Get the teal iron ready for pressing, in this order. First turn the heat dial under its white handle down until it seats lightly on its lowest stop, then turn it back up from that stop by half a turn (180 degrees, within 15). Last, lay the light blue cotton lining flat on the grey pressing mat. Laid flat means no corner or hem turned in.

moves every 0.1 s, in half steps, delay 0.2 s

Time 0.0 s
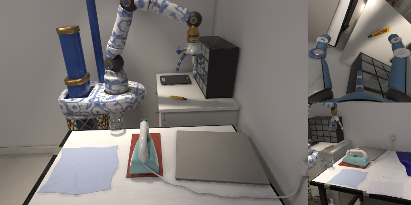C526 R547586515500600501499499600142t500418647i571541647m429541647e470500532

hold
Rt500498499i502501499m498501499
Rt500490495i509505495m491505495
Rt500481488i518510489m482510489
Rt500476483i521512484m479512484
Rt500481485i517510486m483510486
Rt500490491
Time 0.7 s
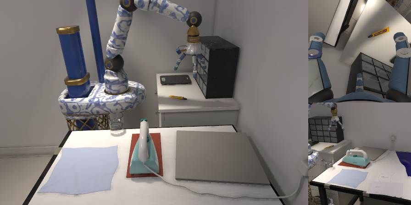C526 R547586515500600501499499600142t500400636i586549638m414549638e470500532

hold
Rt500500499
hold
R497498485501512498500
R490494462500530496500
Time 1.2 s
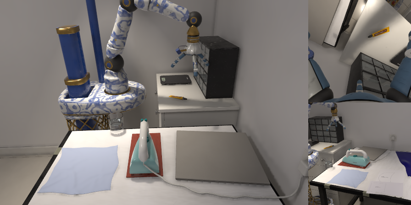C526 R547586515500600501499499600142t500391627i595555629m405555629e470500532

R483488430500556493500
R475484404501578491500
R470484389502592489500
R464486388502596489500
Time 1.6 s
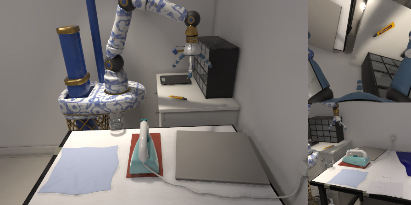C526 R543583499505600500544498590142t500391627i595555629m405555629e467499530

R457488391504596489500
R451490394506594490500
R444490398509594489500
R440492404510594487500
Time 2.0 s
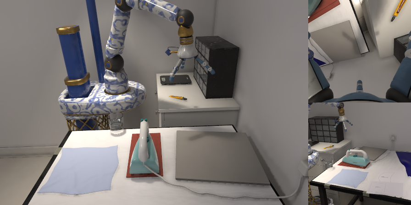C526 R534581476512599498591490540142t500391627i595555629m405555629e464499527

R434496410513594487500
R430498414514594488500
R425500419516594489500
R423502427517594487500
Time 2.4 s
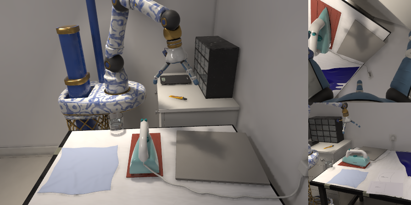C526 R523580459519598497596481480142t500391627i595555629m405555629e461499523

R417506432520594486500
R413506439520592486500
R411508445522592487500
R409510453524592486500
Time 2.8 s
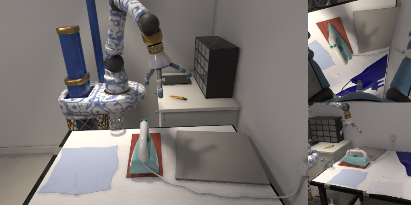C526 R505581444526597496558481421142t500391627i595555629m405555629e458499519

R405514460527590486500
R404516466528590484500
R402516473530590485500
R401518479530588485500
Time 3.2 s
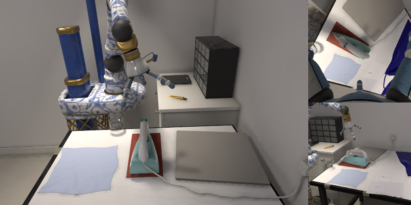C526 R486583434533594495494497400142t500391627i595555629m405555629e455500515

R399522487532588484500
R398524496535588484500
R401526502537588485500
R402528509539586486500
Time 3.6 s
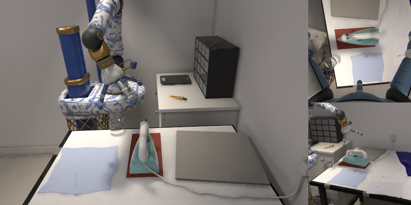C526 R462588431541591494431526433142t500391627i595555629m405555629e452501510

R403530515540584484500
R407536520541584485500
R428554520536570486500
R456578516524546491500
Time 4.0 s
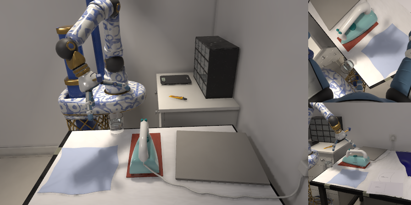C526 R444594433546589493412545488142t500391627i595555629m405555629e449503504

R483600509512524495500
R505610503504510500500
R516606500
R517592498
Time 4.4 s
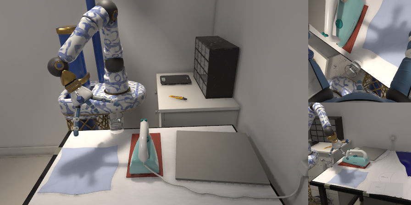C526 R440617436548587493414549514142t500391627i595555629m405555629e448510493

R514572499
R511552502
R506530501
R503512499
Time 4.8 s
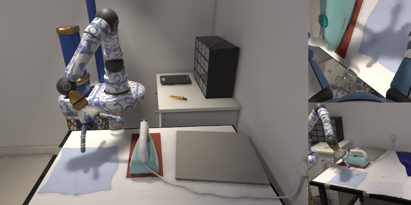C526 R442630436548588493414548514142t500391627i595555629m405555629e449517485

hold
hold
hold
hold
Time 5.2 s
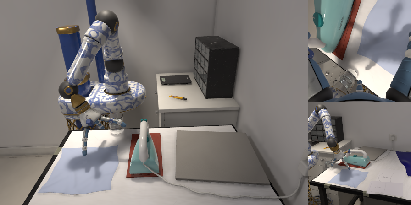C526 R442632436548588492413548514142t500391627i595555629m405555629e449518484

R514516496501500503500
R530532492500500507500
R539542488501500510500
R538538490503500511500
R535530493502500508500
R533520496500500504500
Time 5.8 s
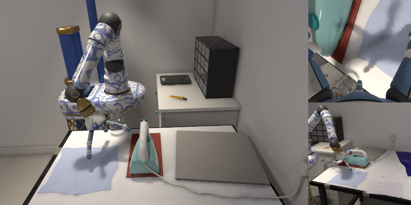C526 R449639434542591494411543514142t500391627i595555629m405555629e455522482

R527514497
R523510500
R519506500
R516502500
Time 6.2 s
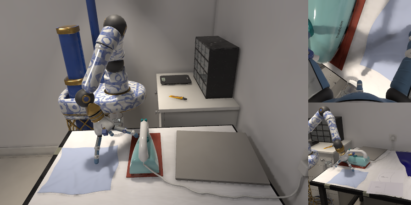C526 R455643433540591494410541514142t500391627i595555629m405555629e459523482

hold
hold
hold
R500510500501500505500
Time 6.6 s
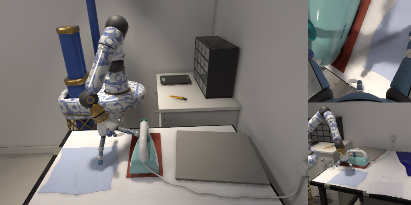C526 R457643433540591494410541514142t500391627i595555629m405555629e460523482

R500520500502500513500
R500522500503500515500
R502526497503500518500
R503526488
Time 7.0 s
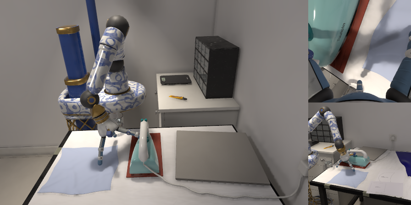C526 R457644433538592494409538514142t500389626i595555629m405555629e461524482

R506526482t500503502
R508524482t500504502
R511524486
R512524491t500505502
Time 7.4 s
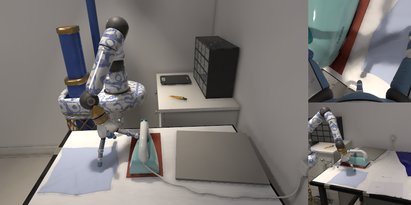C526 R458644430539592493409539512142t500389626i595555629m405555629e460525480

R516524493507504520500
R516524496
R517524498t500504502
R518526501t500504502
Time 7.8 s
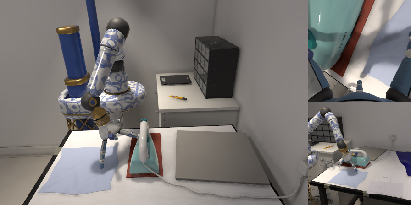C526 R460644429539592493409540512142t500390626i595555629m405555629e461526480

R519526504
R517526507
R517526510
R514526511
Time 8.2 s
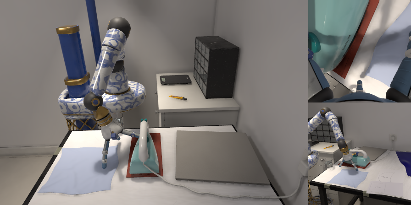C526 R463644429539592493409540513142t500391627i595555629m405555629e463525481

R514526511
R516526509
R516526509
R514526508t500503503
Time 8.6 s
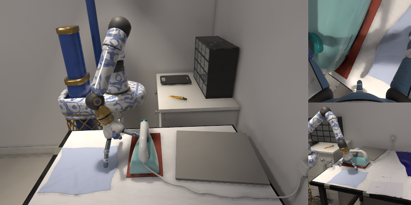C526 R464644430540592493410540515142t500392627i595555629m405555629e463525482

R514526508
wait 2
R504524505
R496524500t500504503
R489524496
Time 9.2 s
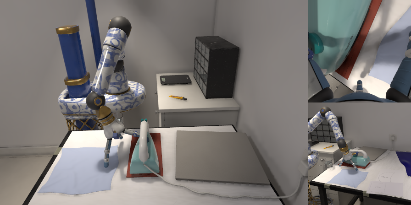C526 R464644430540592493410540515142t500390627i595555629m405555629e463525482

R481524493
R477524496
R475524499t500507504
R476524505
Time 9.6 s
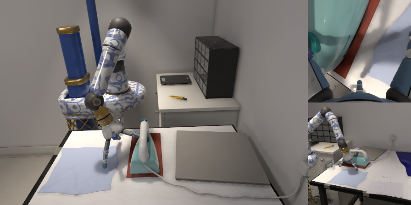C526 R462644429538592493409539513142t500388626i595555629m405555629e462525481

R479524508t500508505
R483524513t500509505
R485524517
R489524519t500510505
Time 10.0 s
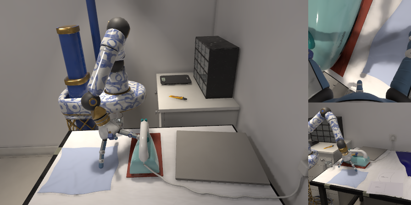C526 R458644430538592493409539514142t500388626i595555629m405555629e461525480

R492524521t500510505
R497524521t500511505
R500526523
R504526521t500510505
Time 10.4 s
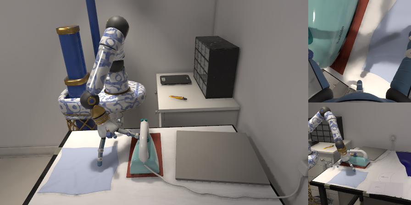C526 R457644433538592493409539515142t500390626i595555629m405555629e460524481

R507526523t500510505
R511526520
R515526518
R520526514t500509505
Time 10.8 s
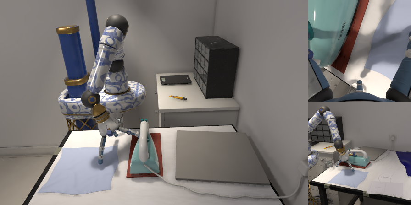C526 R458644435539592493410540516142t500391627i595555629m405555629e460522483

R522526510
R522528506
R521528503
R512526503t500507505
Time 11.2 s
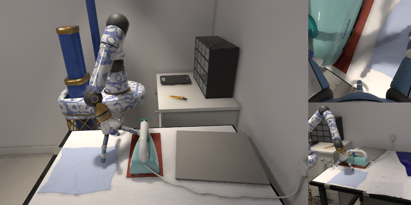C526 R461644436540591492410540515142t500392627i595555629m405555629e461522484

R502526504
hold
hold
hold
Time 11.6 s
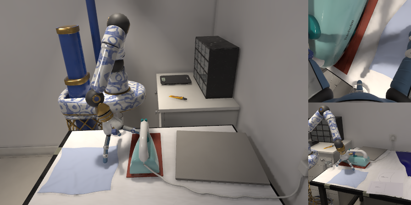C526 R461644436539592493409540514142t500391627i595555629m405555629e461522484

R501520503505498515500
R501514503504498509500
R501510503503498506500
R499504502502500504500
R490500501501500503500
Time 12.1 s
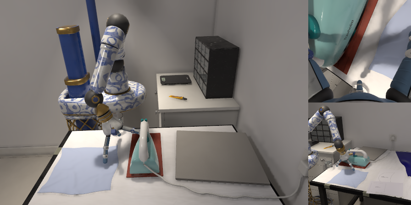C526 R462644436541591493410542514142t500391627i595555629m405555629e460522483

R478496501
R462490501t500505504
R452484499
R440472499t500500501
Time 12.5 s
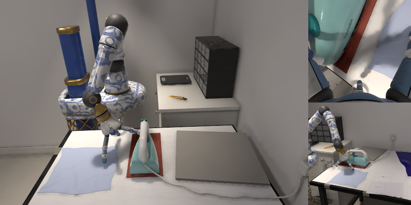C526 R459643437542590493411543514142t500395629i595555629m405555629e458521483

R434464498501500503500t500495497
R444472485502504508500t500494496
R456488472505510515500t500495496
R463498464507512516500
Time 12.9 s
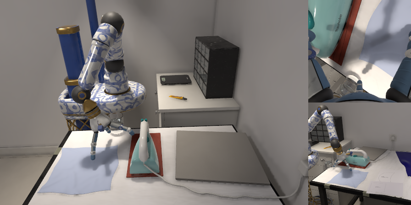C526 R446637436540591493410541514142t500395630i595555629m405555629e454519484

R461500463505512515500
R462504466504514516500
R464508467506514517500
R466514466506514517500
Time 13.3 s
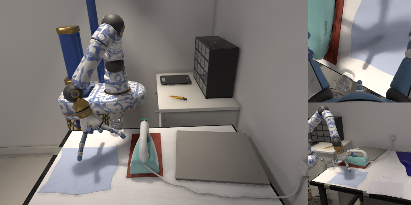C526 R438637429530595494408530524142t500391627i595555629m405555629e456523481

R466522466504514516500
R469528470504512516500
R470532473504512516500
R471534474504512516500
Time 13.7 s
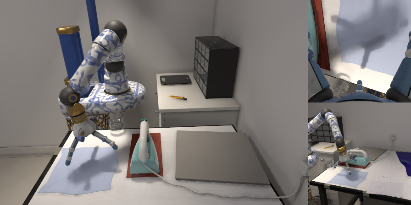C526 R429641421516599496408516535142t500391627i595555629m405555629e459531475

R474534473504512516500
R476530477504512514500
R479526481503510511500
R485520486502506508500
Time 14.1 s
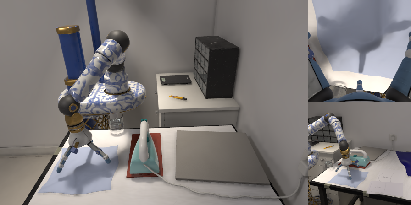C526 R423648415505600499410505544142t500391627i595555629m405555629e461540470

R490514489500504507500
R494506494
hold
R500500500500500500500
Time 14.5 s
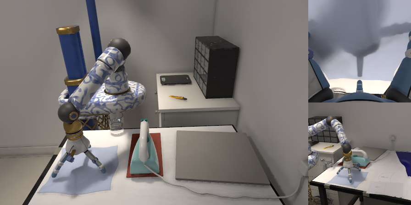C526 R421651413500600500412500547142t500391627i595555629m405555629e462545468

hold
hold
R500508500
R501516498501500503500
R499518497
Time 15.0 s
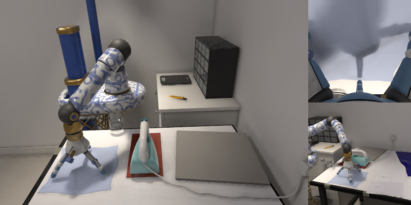C526 R421651413500600500412500547142t500391627i595555629m405555629e462545468

R500516500
R499514502
R500510500
hold
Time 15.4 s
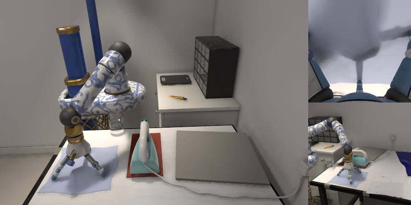C526 R421655413499600500412499547142t500391627i596555628m404555628e462547467

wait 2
R501504503t500501501i498499502m502499502
R502502501t500504503i495497505m506497505
R500500500t500507505i491494508m510494508
Rt500508506i489493510m511493510
R500502500t500508506i489493509m511493509
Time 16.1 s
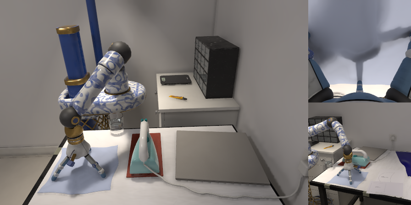C526 R421655413499600500412499547142t500393628i595555630m406555629e462547467

R502502501t500508505i489494508m511494508
R502504501501500498500i490494507
R502504501t500507504i490494506m510494507
R501504503i490495506m509494506
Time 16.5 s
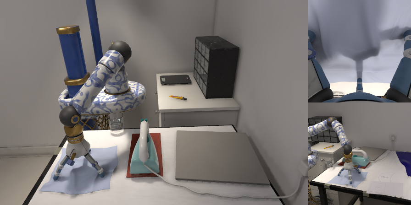C526 R421653413499600500412499547142t500399632i589551634m411551634e462547468

R501504503t500505504i491495506m509495506
R502504501499500497500t500507505i489494506m511494506
R500504500t500508505i488493506m512493506
R500504500t500508505i488493506m512493506
